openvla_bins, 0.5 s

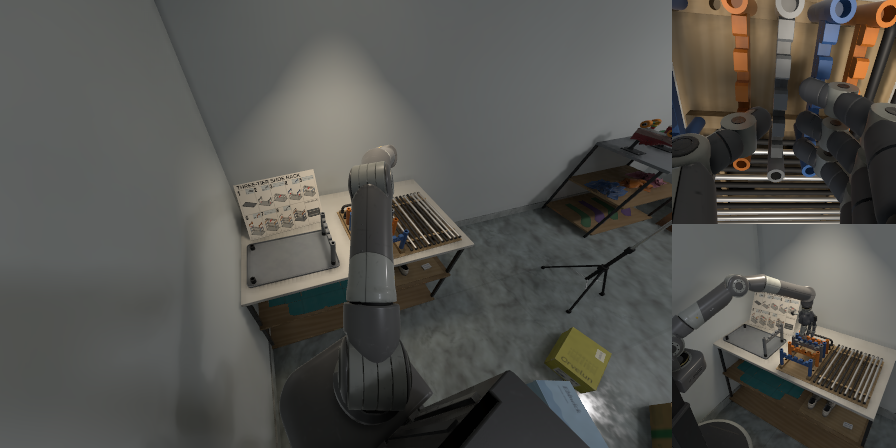R 187 -80 1098, -2 67 74, -33 -71 63, 21, tips 0 -23 176, 30 21 179, 0 21 178, -30 21 178. Base. Head -32 45. Camera 926, 0 -70 -71

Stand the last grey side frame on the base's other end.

132 136 138 128 131 131 35 128 128 128 128 128 128 128 128 128 128 128 128 128 128 128 128 128
